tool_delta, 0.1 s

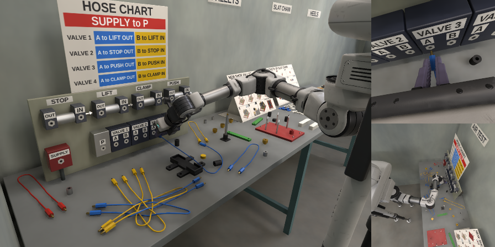R -104 410 925, -46 72 53, 75 -1 66, 11. Base. Camera 504, 1 36 93, 100 -2 0

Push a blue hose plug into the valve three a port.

R506500504500500500489 B500500500
